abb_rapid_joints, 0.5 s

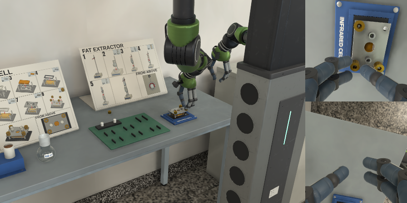R joints 20 -18 106 28 -58 132, 389 -289 142, 0 0 -100, -95 -32 0, 20, tips 0 -19 146, 12 18 146, -12 18 146. L joints -54 1 74 -38 -56 -109, 364 -73 61, -1 0 -100, 100 0 -1, 10, tips 0 14 145, 12 -14 147, -12 -12 145. Torso joints 803. Base. Camera -678 854 681, 75 -53 -40, -57 -82 2
T_ROB_R: MoveAbsJ [20.5,-18.5,106.2,28.3,-58.0,132.0], vmax, fine, tool0;
T_ROB_R: g_MoveTo 19.7;
T_ROB_R: Set_thumb [0.0,-19.0,145.5];
T_ROB_R: Set_index [11.5,17.9,146.4];
T_ROB_R: Set_middle [-11.5,17.8,146.3];
T_ROB_L: MoveAbsJ [-53.8,0.8,74.2,-38.3,-55.6,-109.4], vmax, fine, tool0;
T_ROB_L: g_MoveTo 10.2;
T_ROB_L: Set_thumb [0.0,14.2,145.2];
T_ROB_L: Set_index [11.5,-14.2,146.5];
T_ROB_L: Set_middle [-11.5,-11.8,145.5];
Set_torso [803.3];
Set_base [0.0,0.0,0.0];

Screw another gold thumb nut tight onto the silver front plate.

T_ROB_R: g_MoveTo 20.5;
T_ROB_R: Set_thumb [0.0,-19.1,145.5];
T_ROB_R: Set_index [11.5,18.6,146.9];
T_ROB_R: Set_middle [-11.5,17.9,146.3];
T_ROB_L: MoveAbsJ [-53.9,14.9,56.2,-31.1,-96.6,-50.1], vmax, fine, tool0;
T_ROB_L: g_MoveTo 11.8;
T_ROB_L: Set_thumb [0.0,14.5,145.3];
T_ROB_L: Set_index [11.5,-14.4,146.5];
T_ROB_L: Set_middle [-11.5,-13.8,146.5];
Set_base [-0.1,0.0,0.0];
